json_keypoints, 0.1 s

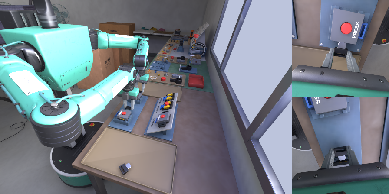R 469 -25 48, 1 -1 -100, 100 1 1, 33. L 468 164 48, -1 -1 -100, -100 -1 1, 33. Base. Camera 720 -558 521, -23 79 -57, 96 29 3
{"right": {"points": [468.1, -24.5, 168.2, 442.1, -25.6, 48.1, 495.4, -25.2, 48.4]}, "left": {"points": [468.3, 164.4, 167.6, 441.0, 163.4, 47.8, 494.2, 163.7, 47.4]}, "base": [0.0, 0.0, 0.000]}

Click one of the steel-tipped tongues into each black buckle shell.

{"right": {"points": [468.5, -29.4, 168.0, 458.9, -30.3, 48.0, 479.1, -30.3, 48.1]}, "left": {"points": [468.3, 160.6, 167.8, 457.5, 159.7, 47.9, 477.5, 159.8, 47.7]}, "base": [0.0, 0.1, 0.000]}
